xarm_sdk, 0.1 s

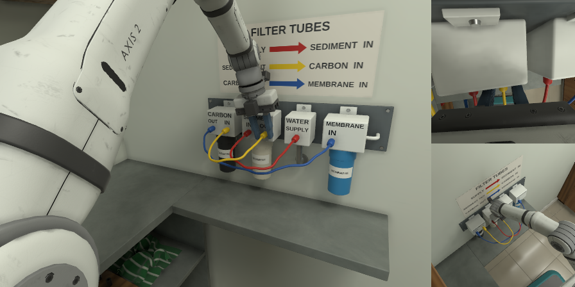R 708 133 233, 18 -15 -97, 11 -98 17, 28. Camera 58 -200 483, 74 58 -35, 60 -80 -6
arm.set_servo_cartesian([707.9, 133.0, 233.1, 170.0, -9.4, 8.1])
arm.set_gripper_position(214)

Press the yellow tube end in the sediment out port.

arm.set_servo_cartesian([707.7, 133.0, 233.0, 169.9, -9.6, 8.1])
